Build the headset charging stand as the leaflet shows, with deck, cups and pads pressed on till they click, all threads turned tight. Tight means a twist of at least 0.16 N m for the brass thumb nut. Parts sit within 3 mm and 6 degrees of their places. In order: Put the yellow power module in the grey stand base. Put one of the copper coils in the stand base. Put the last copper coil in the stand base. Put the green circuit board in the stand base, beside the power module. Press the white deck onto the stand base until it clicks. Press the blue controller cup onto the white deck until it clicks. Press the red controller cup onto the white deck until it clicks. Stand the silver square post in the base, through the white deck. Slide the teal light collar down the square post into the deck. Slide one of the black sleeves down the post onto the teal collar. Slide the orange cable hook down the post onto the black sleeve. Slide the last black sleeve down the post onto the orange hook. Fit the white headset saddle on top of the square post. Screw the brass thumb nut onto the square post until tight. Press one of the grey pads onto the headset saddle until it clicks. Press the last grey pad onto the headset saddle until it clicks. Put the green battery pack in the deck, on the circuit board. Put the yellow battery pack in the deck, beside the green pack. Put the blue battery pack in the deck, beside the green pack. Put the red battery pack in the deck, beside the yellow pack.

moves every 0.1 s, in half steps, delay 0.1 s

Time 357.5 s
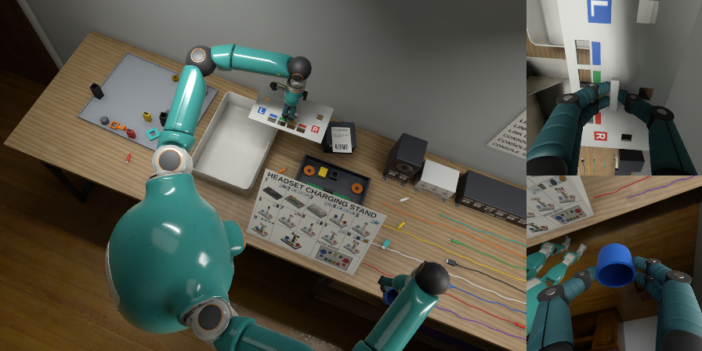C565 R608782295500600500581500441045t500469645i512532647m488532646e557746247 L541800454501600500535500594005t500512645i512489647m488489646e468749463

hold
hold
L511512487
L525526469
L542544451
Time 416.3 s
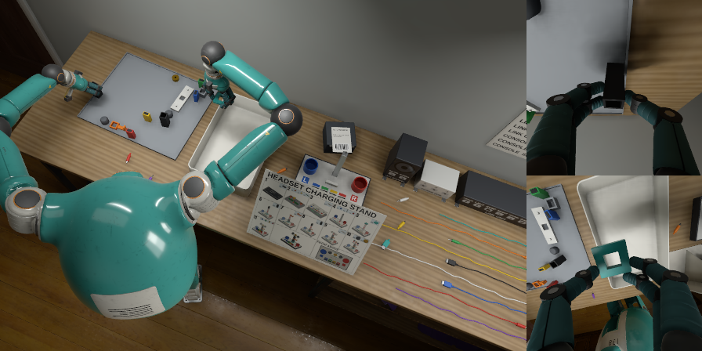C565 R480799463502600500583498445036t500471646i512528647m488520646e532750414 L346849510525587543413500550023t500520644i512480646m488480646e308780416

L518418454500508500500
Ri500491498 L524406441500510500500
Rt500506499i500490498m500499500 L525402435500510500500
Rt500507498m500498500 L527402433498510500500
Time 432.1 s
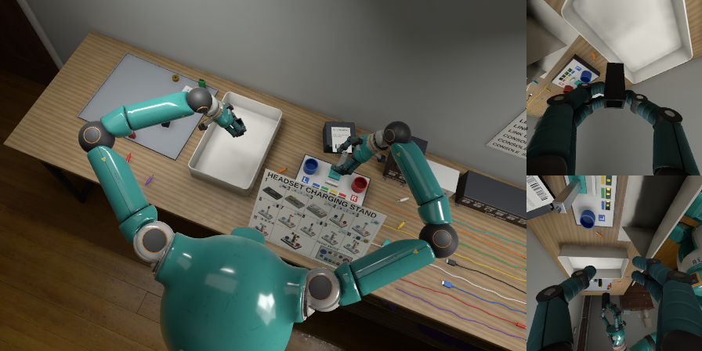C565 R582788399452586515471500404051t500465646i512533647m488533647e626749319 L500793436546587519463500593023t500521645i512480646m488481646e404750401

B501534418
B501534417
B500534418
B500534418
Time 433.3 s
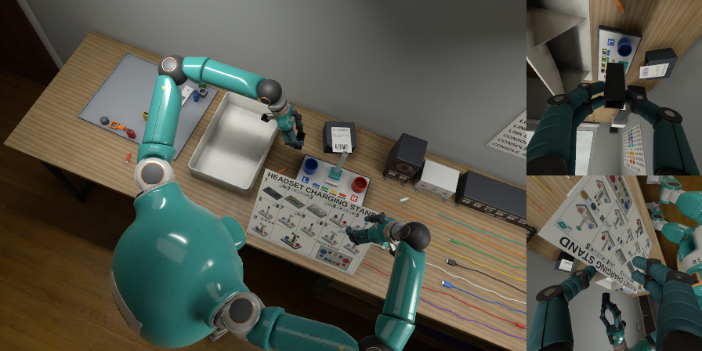C565 R591788345472586541418500443051t500465646i512533647m488533647e575749255 L549793424547587486528500596023t500521645i512480646m488481646e452750456

B499516461
B499513468
B500509476
B500506485
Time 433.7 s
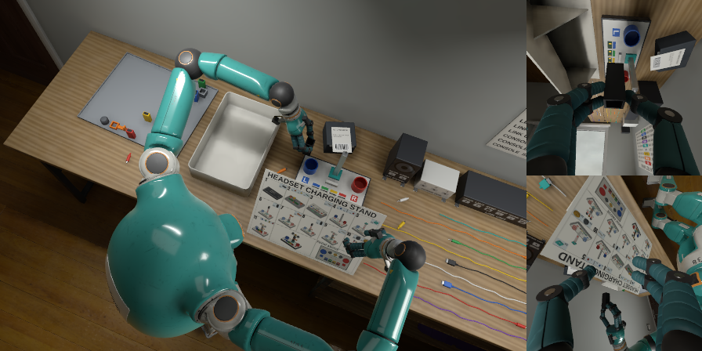C565 R589788336476586544412500452051t500465646i512533647m488533647e565749248 L555793420546587482538500593023t500521645i512480646m488481646e462750461

B500503493
hold
hold
hold
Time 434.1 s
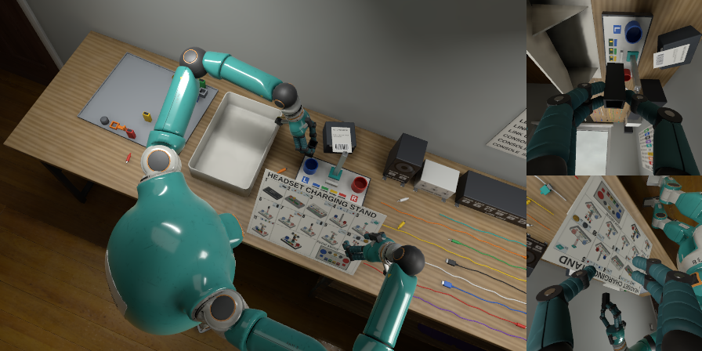C565 R589788335476586544412500453051t500465646i512533647m488533647e563749248 L556793419546587481539500592023t500521645i512480646m488481646e463750462

hold
L526500506
L555500510
L587500515500498500500
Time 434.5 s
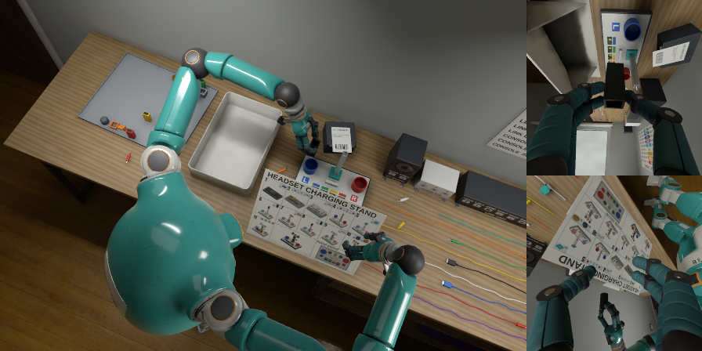C565 R589788335476587544412500453051t500465646i512533647m488533647e563749248 L562793420546587481539500592023t500521645i512480646m488481646e468751460

L608500521
L618502524500498500500
L613506521500496500500
L578524515
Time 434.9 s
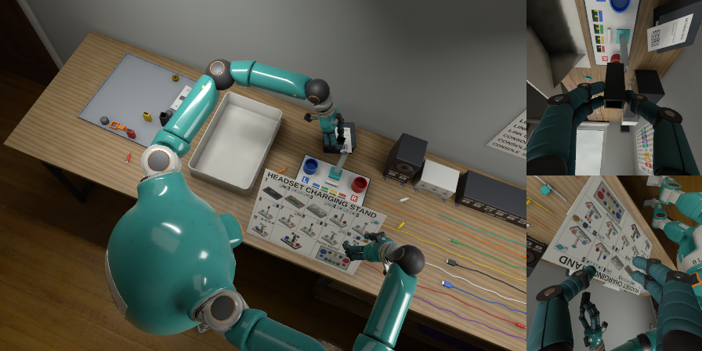C565 R589788335476587544412500453051t500465646i512533647m488533647e563749248 L586793425545587481538501593023t500521645i512480646m488481646e488754451

L543538508
L515530505
hold
hold
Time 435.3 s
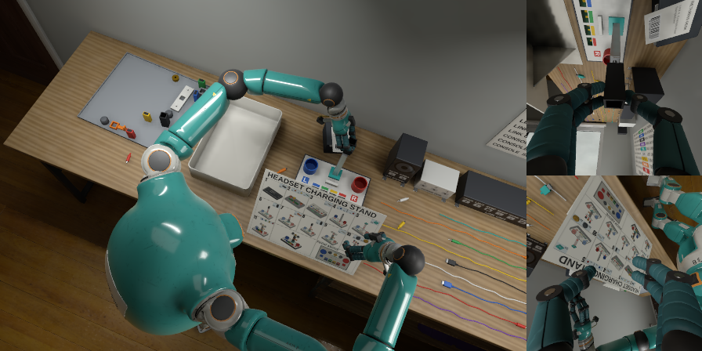C565 R589788335476587544412500453051t500465646i512533647m488533647e563749248 L592799426546587481537500593023t500521645i512480646m488481646e492757449

L500500500
L500502500
L498510499
L496518498
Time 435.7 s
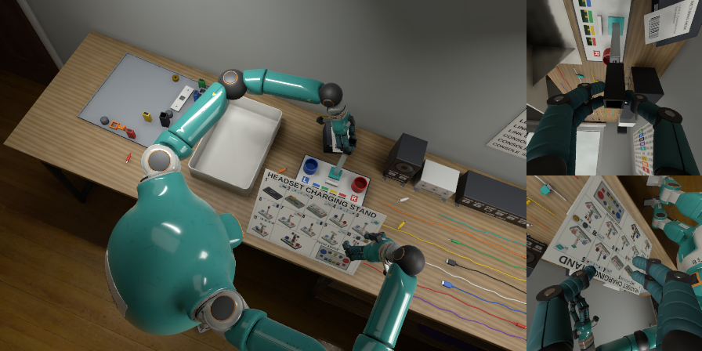C565 R589788335476586544412500453051t500465646i512533647m488533647e563749248 L591800426546587482537500593023t500521645i512480646m488481646e492758449

L497520501
L499516502
L500508500
hold
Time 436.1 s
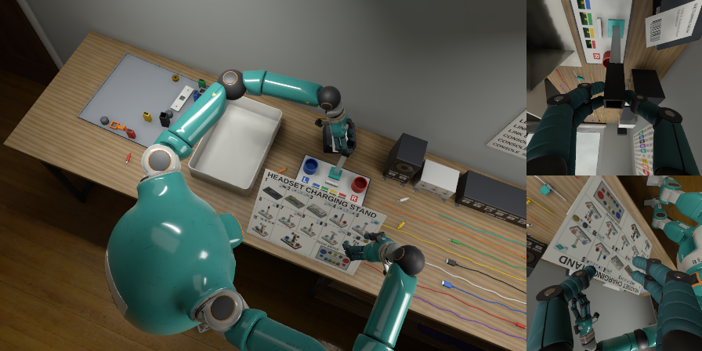C565 R589788335476586544412500453051t500465646i512533647m488533647e563749248 L591803426546587482537500593023t500521645i512480646m488481646e492759450

L500500500
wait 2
L500502500
L497504501
L497510501
L500514500
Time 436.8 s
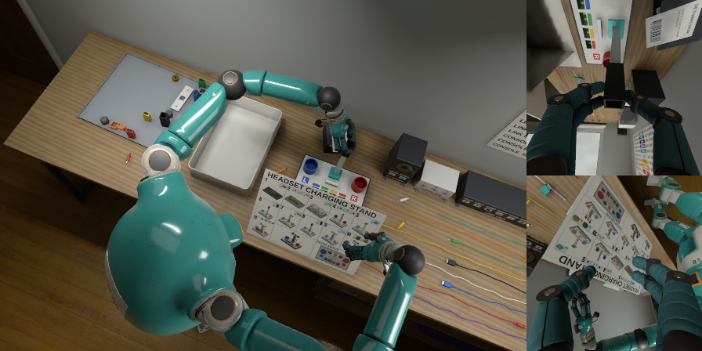C565 R589788335476586544412500453051t500465646i512533647m488533647e563749248 L591804426546587482537500593023t500521645i512480646m488481646e491760450

L500512500
hold
hold
hold
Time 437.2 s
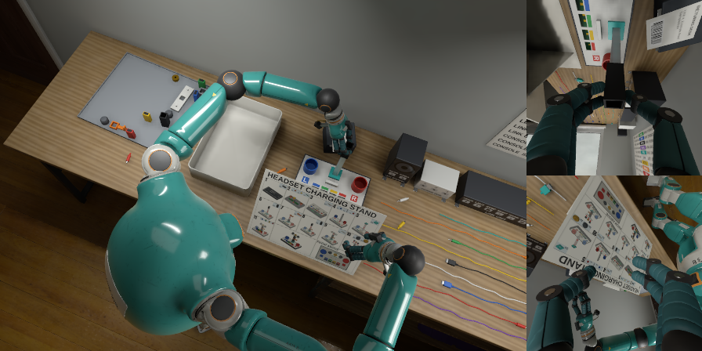C565 R589788335476586544412500453051t500465646i512533647m488533647e563749248 L591805426546587482537500593023t500521645i512480646m488481646e491760450

L500518500
L500540500
L500560500
L500574500e500528504
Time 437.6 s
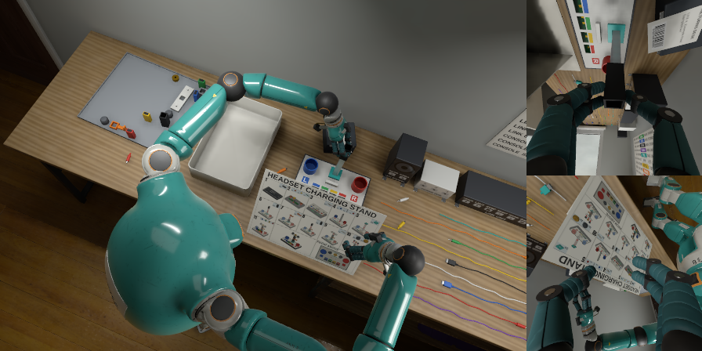C565 R589788335476586544412500453051t500465646i512533647m488533647e563749248 L591813426546587482537500593023t500521645i512480646m488481646e491764451

L498584499e501532503
L498588499e503538504
L499584497e504540502
L498582499e504542500
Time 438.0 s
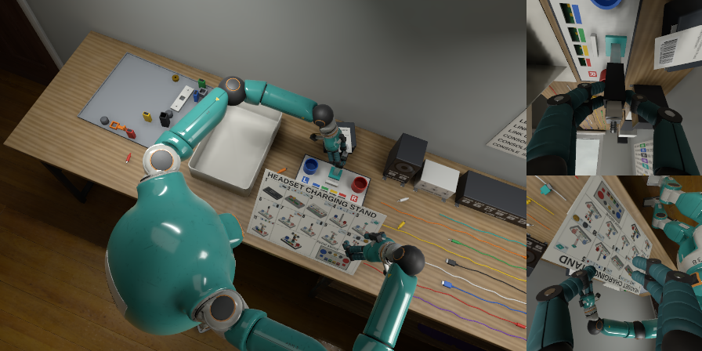C565 R589789335476587544412500453051t500465646i512533647m488533647e564749248 L591832426545587482537501593023t500521645i512480646m488481646e492772451

L500558500e502530496
L498548499e502524496
L498534499e504516497
L499526502
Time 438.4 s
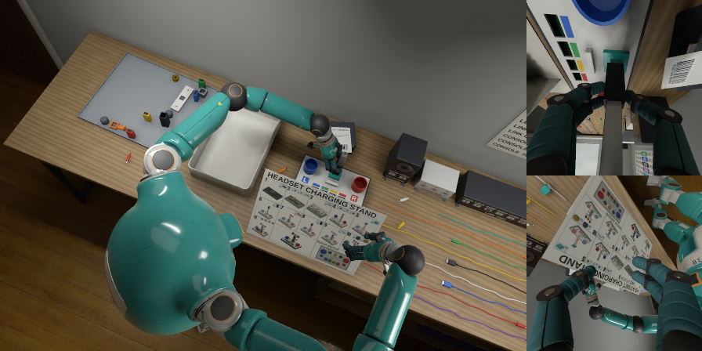C565 R589788335476586544412500453051t500465646i512533647m488533647e563749248 L591843426546587482537500593023t500521645i512480646m488481646e493777451

L500510500
hold
L500500500
hold
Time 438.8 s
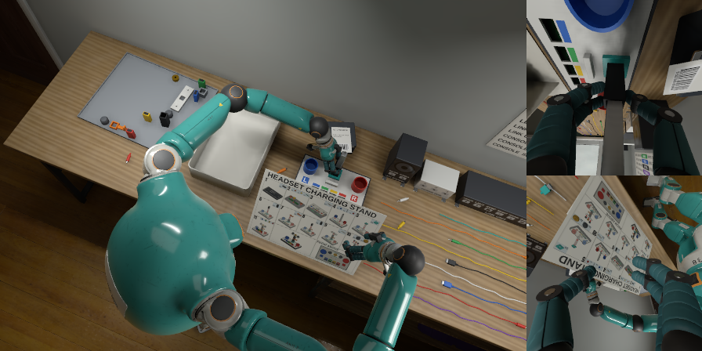C565 R589788335476586544412500453051t500465646i512533647m488533647e563749248 L591844426546587482537500593023t500521645i512480646m488481646e493778450

hold
Lt500492498i500505499m500505499
Lt500498500i500501500m500501500
Lt500501500i500499500m500499500
Lt500502500i500498500m500498500
Lt500503500i500497500m500497500
hold
Lt500502500i500498500m500498500
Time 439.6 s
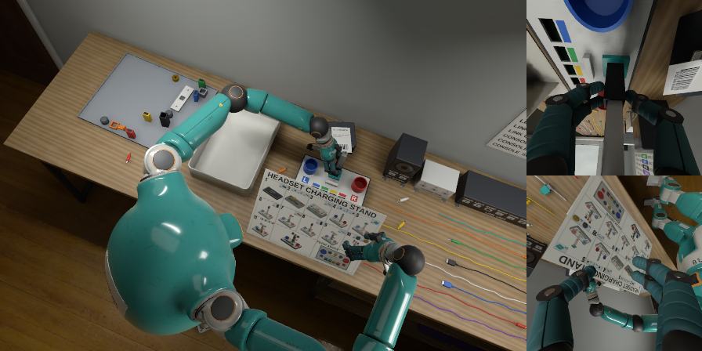C565 R589788335476586544412500453051t500465646i512533647m488533647e563749248 L591844426546587482537500593029t500524645i512477647m488477647e493778450

Lt500502500i500498500m500498500
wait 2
L497496501i500499500m500499500
L491484504
L481468506500502500500
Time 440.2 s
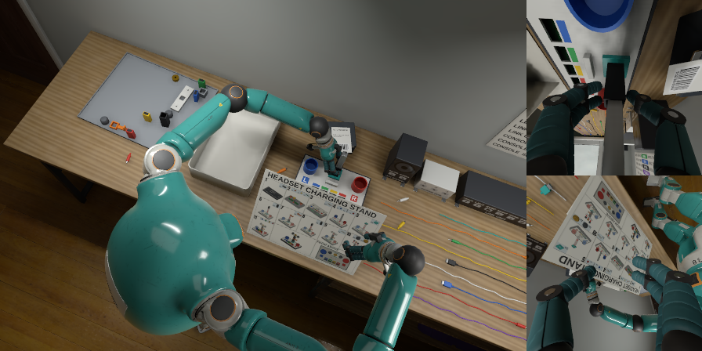C565 R589788335476586544412500453051t500465646i512533647m488533647e563749248 L590843426546587482537500593034t500526646i512475647m488475647e492777451

L468450511499504502500
L448444510498512504500
L417454505496530507500
L392472501495544513500
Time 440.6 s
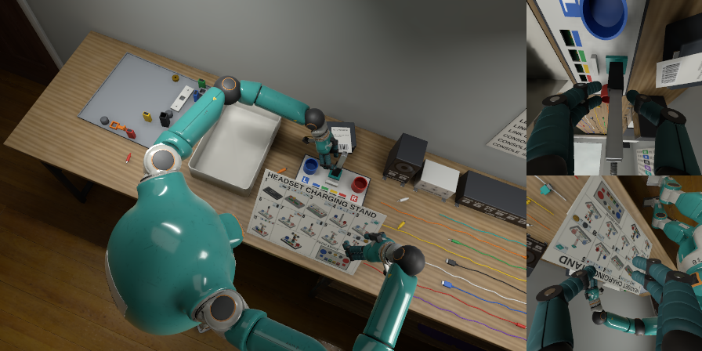C565 R589788335476586544412500453051t500465646i512533647m488533647e563749248 L581833427543587478543501590034t500526646i512475647m488475647e482771458

L379480500494552513500
L381480496490554511500
L384486495487552509500
L399496496486546506500
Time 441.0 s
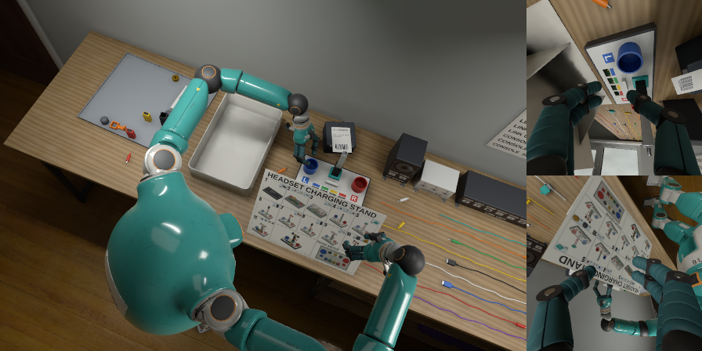C565 R589788335476586544412500453051t500465646i512533647m488533647e563749248 L555828427525589461572510568034t500526646i512475647m488475647e467770465

L434520498489530504500
L467534499495516502500
L487526498
hold
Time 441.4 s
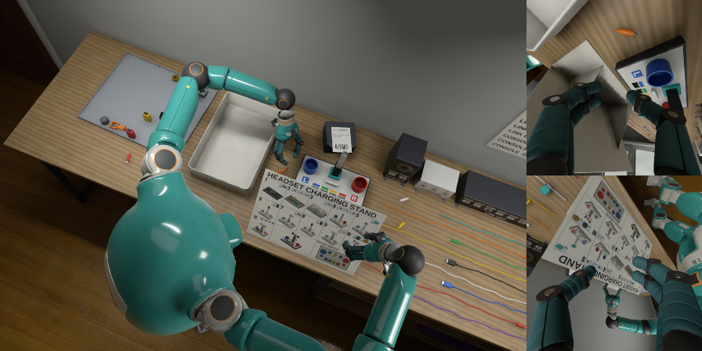C565 R589788335476586544412500453051t500465646i512533647m488533647e563749248 L543833426515586452584515552034t500526646i512475647m488475647e462773466

hold
hold
B500500501
B499503506
B497507514
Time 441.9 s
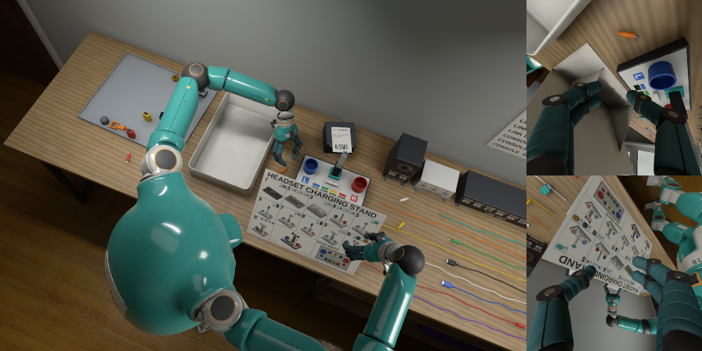C565 R589788336476586544412500453051t500465646i512533647m488533647e564749249 L542833426515586452584515553034t500526646i512475647m488475647e460773466

B494512524
B492517533
B489521541
B487524548
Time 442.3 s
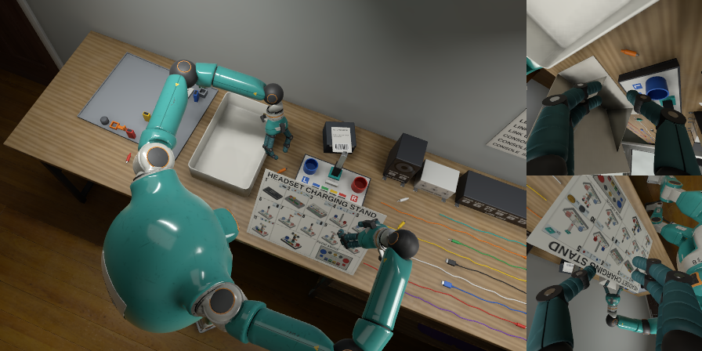C565 R583788350473586542416500446051t500465646i512533647m488533647e564749263 L529833436519587453579515559034t500526646i512475647m488475647e442773471

B486527555
B485530562
L499500502 B483532566
B482535570
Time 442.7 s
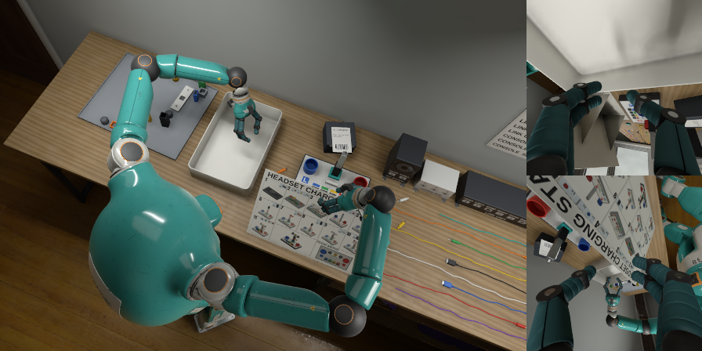C565 R566788379466586537426500432051t500465646i512533647m488533647e563749292 L499833455526586457568515572034t500526646i512475647m488475647e405773474

B481536573
B480536575
B480536575
B481536574
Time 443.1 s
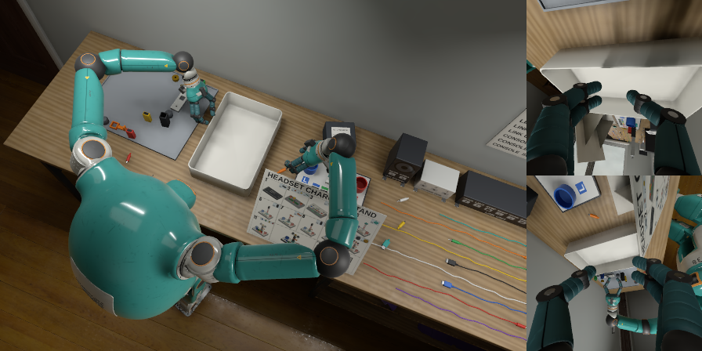C565 R537788411459587528443500418051t500465646i512533647m488533647e553749326 L455833471535586464551515585034t500526646i512475647m488475647e359773468

B481536572
B482534568
B483532565
B485529560
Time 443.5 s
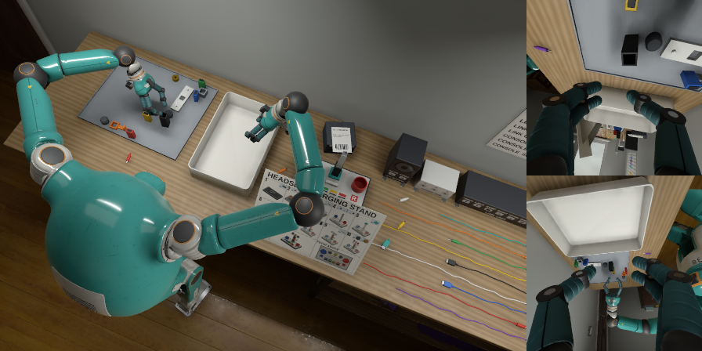C565 R503788436454587519462500407051t500465646i512533647m488533647e538749355 L410833476542586472531515594034t500526646i512475647m488475647e318773454

B486526554
B488523546
B490520539
B493516531
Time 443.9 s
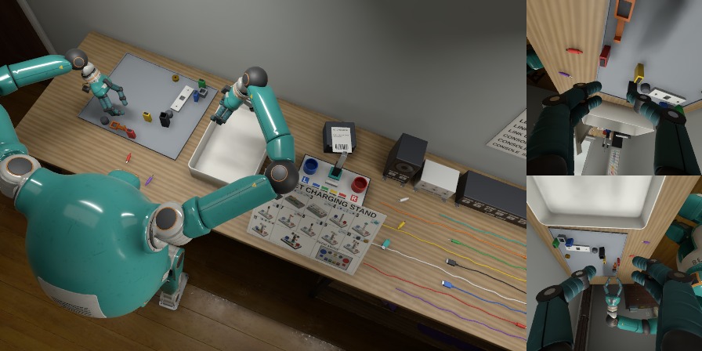C565 R476788448451587511477500403051t500465646i512533647m488533647e524749373 L378833474546586479516515598034t500526646i512475647m488475647e292773439

B495511523
B497506514
hold
hold
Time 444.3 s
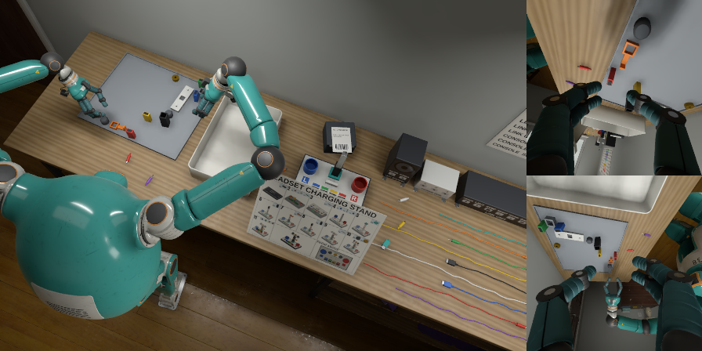C565 R465788452451587508483500402051t500465646i512533647m488533647e519749379 L366833472547586482511515598034t500526646i512475647m488475647e284773433

hold
hold
hold
hold
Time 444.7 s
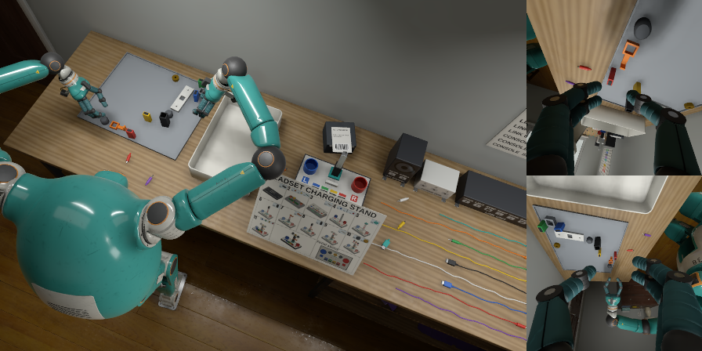C565 R466788452451586509482500402051t500465646i512533647m488533647e519749378 L366833472547586482511515598034t500526646i512475647m488475647e284773433

hold
L503524505t500501500
L506552511
L511580516m500499500
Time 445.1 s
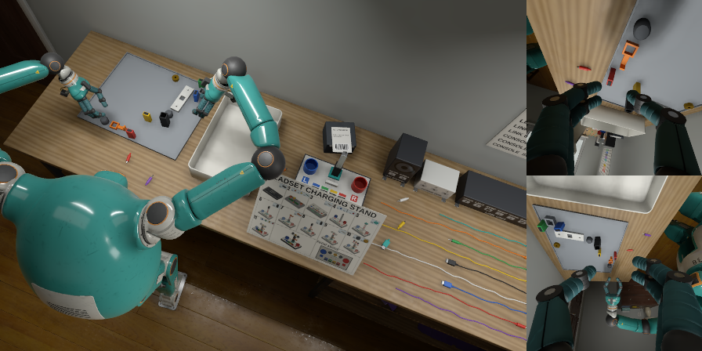C565 R466788452451586509482500402051t500465646i512533647m488533647e519749378 L367836473547586482511515598035t500527646i512475647m488475647e286776434

L514590518
L508586511
L503564505
L500536502
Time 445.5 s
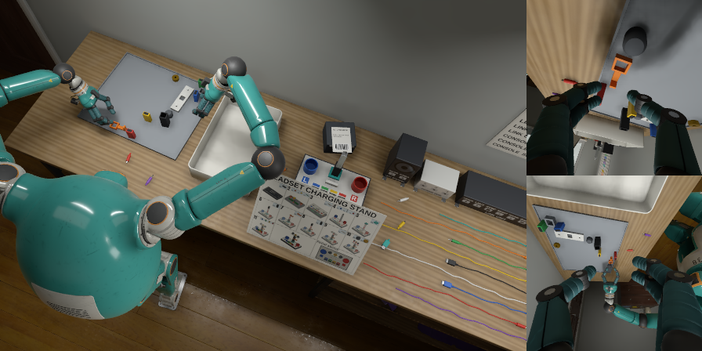C565 R466788452451586509482500402051t500465646i512533647m488533647e519749378 L369854476547586481511515598036t500527646i512475647m488474647e290785437

hold
hold
hold
L500514502500502502500
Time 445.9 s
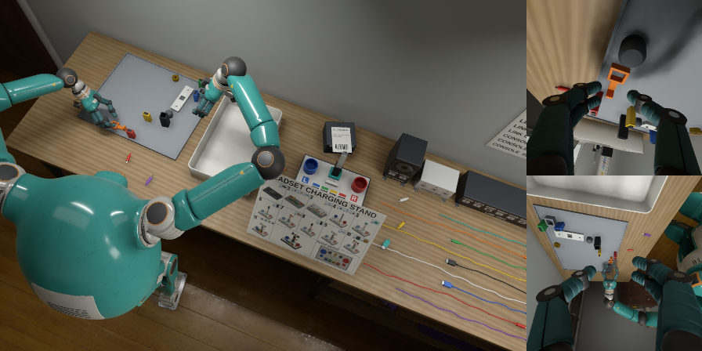C565 R466788452451586509483500402051t500465646i512533647m488533647e519749378 L369857476547586482511515598036t500527646i512475647m488474647e290786437

L503526504498504502500
L502530502
L500524502
L501514504
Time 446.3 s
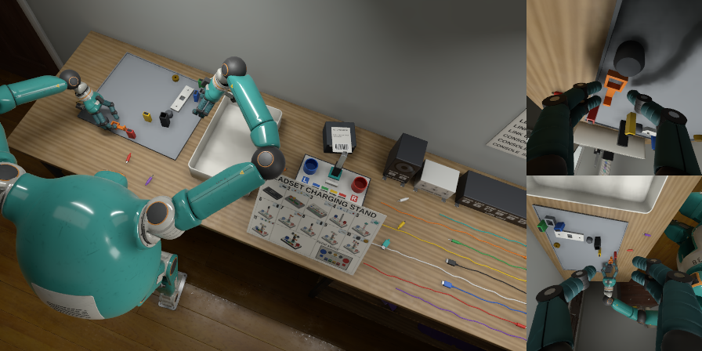C565 R466788452451586509482500402051t500465646i512533647m488533647e519749378 L369862477546587480512516598036t500527646i512475647m488474647e293789438

L504506509
L504508509
L503512505
L500510502
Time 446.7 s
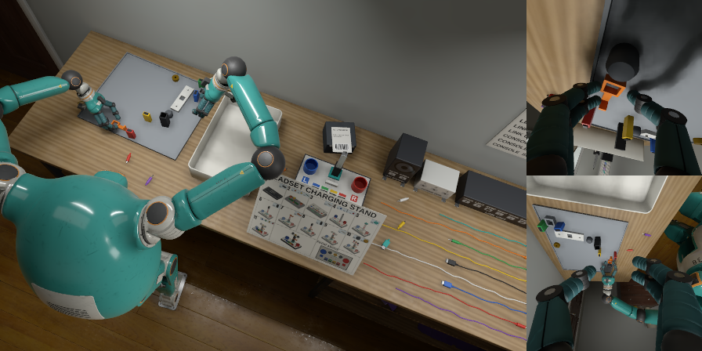C565 R466788452451586509483500402051t500465646i512533647m488533647e519749378 L370864479546587480512516598035t500526645i512474647m488474647e295790439

hold
hold
Rt500505500i500495500m500495500 Lt500497501i500504500m500505500
Rt500506500 Li500505500
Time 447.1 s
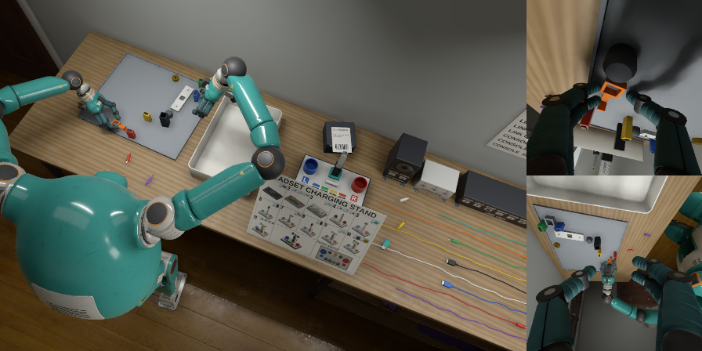C565 R466788452451586509483500402049t500466646i512532647m488532647e519749378 L370864479546587481512515598033t500525645i512475647m488475647e295790439

Rt500506500i500494500m500495500 Lt500496501i500505500m500505500
Rt500503499i500498499 Lt500495500i500505500m500505500
Rt500507498i500495499m500495499 Lt500498499i500502499m500501499
Rt500502500i500498500m500499500 Lt500494498i500504499m500503499
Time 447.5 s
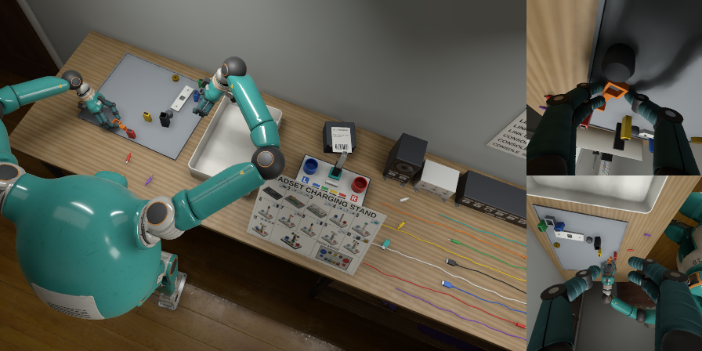C565 R466788452451586509483500402037t500473645i512527646m488526647e519749378 L370864479546587481512515598027t500523646i512479647m488480647e295790439

Lt500490497i500506498m500505498
Lt500490497i500507498
R498502500t500499500 L499502496t500490497i500508498m500505499
R486516509 L497488496i500509497
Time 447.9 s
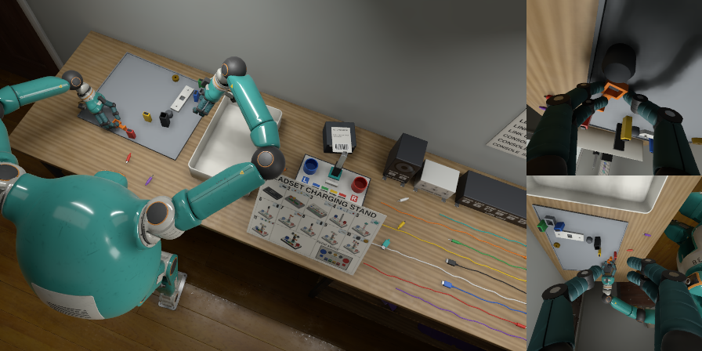C565 R466788452451586509482500402036t500473646i512526647m488526647e519749378 L370864479546587481512515598022t500521645i512479647m488485645e295790439

R467536519 L496468499498498502500
R449556531 L489442504498490509500t500496499i500509498m500499501
R434572538 L479422506497480515500t500499500i500507498m500497501
R425582544 L465402509495468524500m500497501
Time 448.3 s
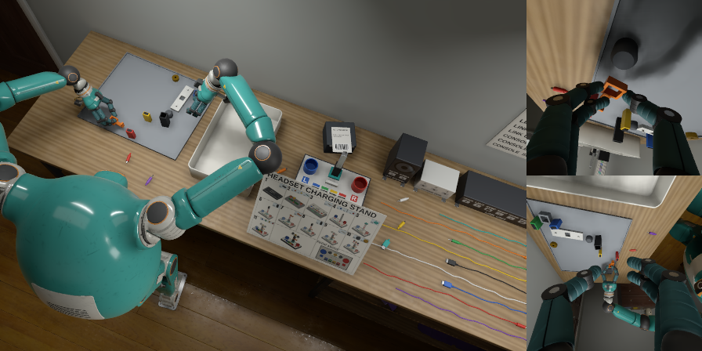C565 R456800459451587508483500402036t500473646i512526647m488526647e516753387 L367853479542589483504517598022t500521645i512478647m488486645e292783438

R424586546 L456388513494460530500t500497499
R422588546 L452382514494456532500t500494498i500507498m500500499e490412490
R422588546502502500500 L449382512496454531500t500493498i500508498m500502499
R422588546e446536564 L451382512500452529500t500493498i500509498
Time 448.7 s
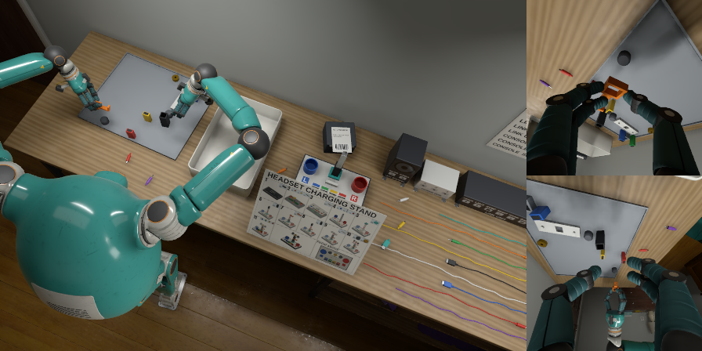C565 R439818469451587508482499402036t500473646i512526647m488526647e506761401 L356829482525596491469517593022t500521645i512478647m488485645e289765436

R422588546e439540561 L451382512502452528500t500492497i500510497m500502499
R427586543e438546555 L451386512502454528500i500511497m500502500
R436582537e442548546 L457400511503456526500t500492498i500512497m500502500
R458574525e457544531 L467444509504466520500
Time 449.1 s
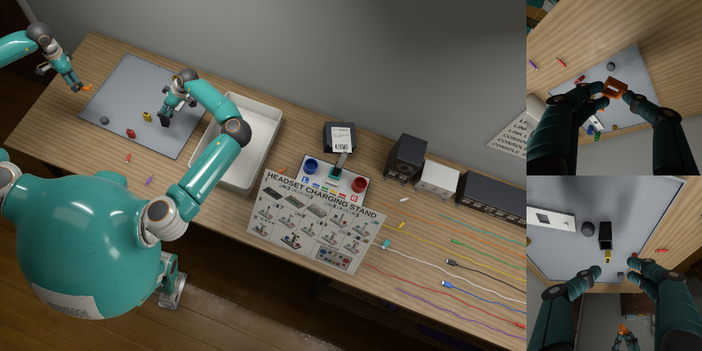C565 R423837478451587508482499402036t500473646i512526647m488526647e493770414 L346805484508600499436506577020t500520645i512478647m488487645e289752433

R482558512e478532515 L479490506504478511500i500512496
R495532505 L490506502503490505500t500494498
L496506501t500497499i500509497m500498501
Lt500498499i500508498m500497501
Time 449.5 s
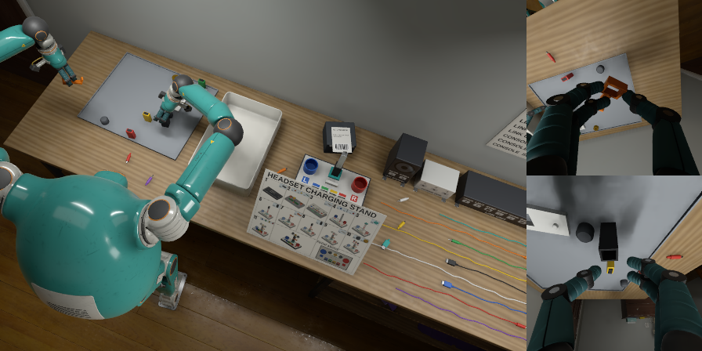C565 R421845480451587509482500402036t500473646i512526647m488526647e490775416 L343803485502600501428500570020t500520645i512478647m488487645e289751432

hold
Lt500496499
hold
L502502500
hold
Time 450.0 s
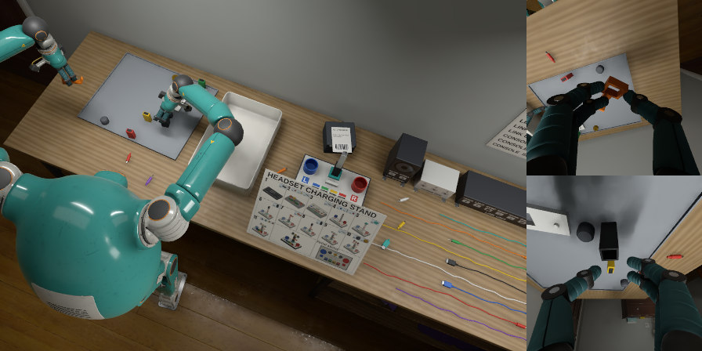C565 R421845480451587509482500402036t500473646i512526647m488526647e490775416 L343804485502600501428501570022t500521646i512479647m488485645e289751432

hold
hold
R507510505500502502500
R514522509502502502500
R512532508502502502500
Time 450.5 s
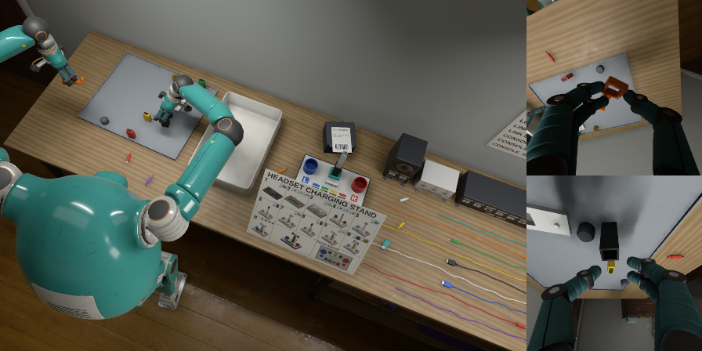C565 R422846481450586510481500402036t500473646i512526647m488526647e490776416 L343804485502600501429501570022t500521646i512479647m488485645e289751432

R505534503
R502530500
R500520500
R500512500
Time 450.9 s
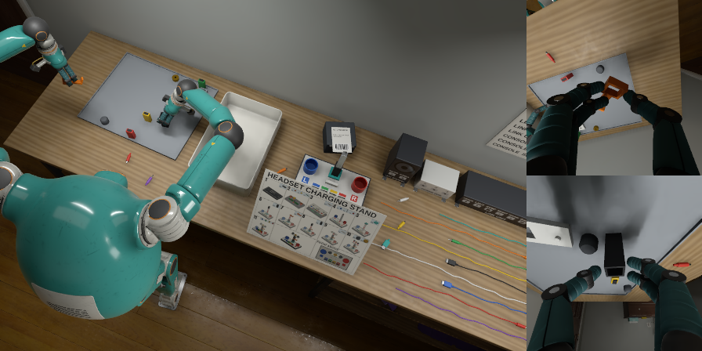C565 R423853481450586511480501402036t500473646i512526647m488526647e490780416 L343804485502600501429501570022t500521646i512479647m488485645e289751432

hold
hold
hold
Rt500508500i500491500m500491500
Rt500502500i500499500m500499500
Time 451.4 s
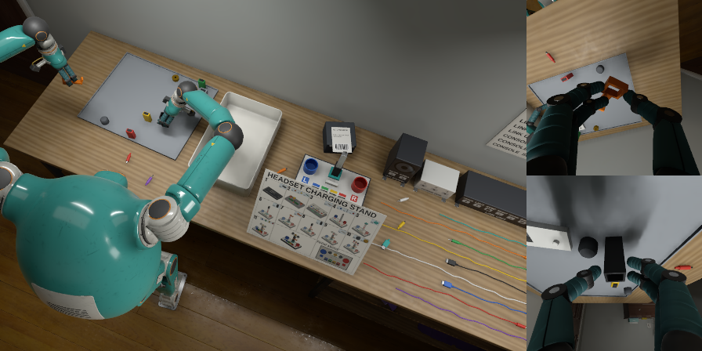C565 R423854481450586511480501402033t500474646i512524647m488525647e490781416 L343804485502600501429501570022t500521646i512479647m488485645e289751432

Rt500506499i500495499m500495499
Rt500505500i500494500m500494500
Ri500495500m500495500
Rt500501500i500499500m500499500
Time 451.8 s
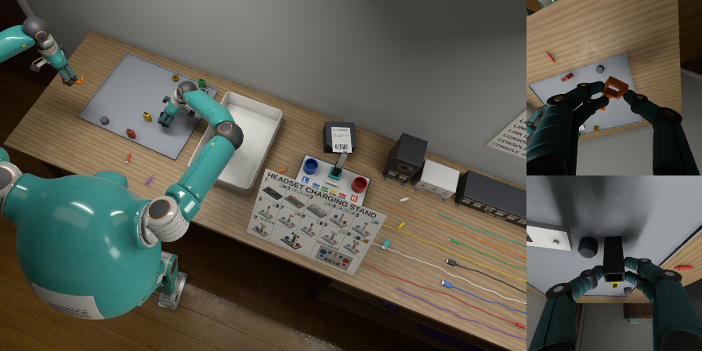C565 R423854481450586511480501402025t500478646i512520647m488520647e490780416 L343804485502600501429501570022t500521646i512479647m488485645e289751432

Rt500507497i500496498m500496498
Rt500512495i500492497m500492497
R500492500t500513495i500490497m500491497
R502474500t500513495i500489496m500489496
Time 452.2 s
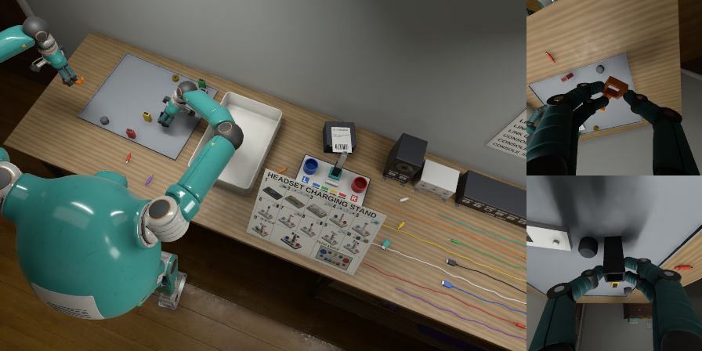C565 R423853481450586511480501402023t500480645i512520647m488520647e490780416 L343804485502600501429501570022t500521646i512479647m488485645e289751432

R513450495500506498500
R530432488497514496500
R549416480497522496500m500490497
R564402475497528496500
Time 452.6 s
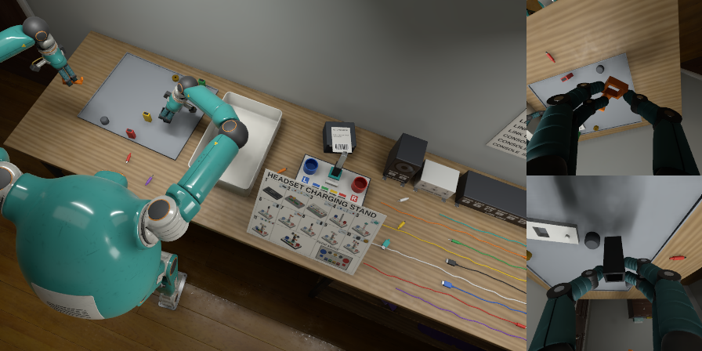C565 R429839479453587515471501404023t500480645i512520646m488520646e497770411 L343804485502600501429501570022t500521646i512479647m488485645e289751432

R574396471497532496500
R575396468497532496500
R575394468497534496500
R576394470499534496500
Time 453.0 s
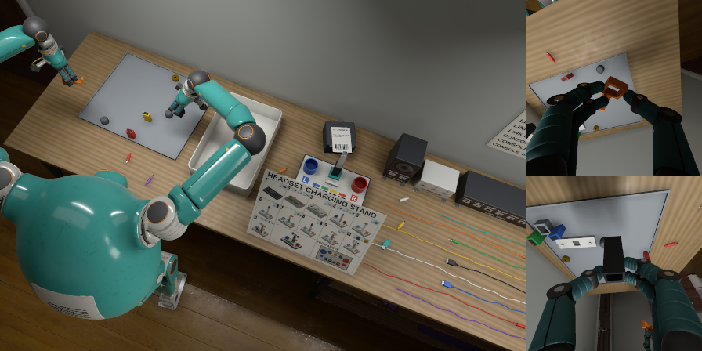C565 R445816472460588524449500414023t500480645i512520646m488520646e509754397 L343804485502600501429501570022t500521646i512479647m488485645e289751432

R576394470500534498500e534442426
R576394470500532500500
R574394471500532500500
R573396469500534502500
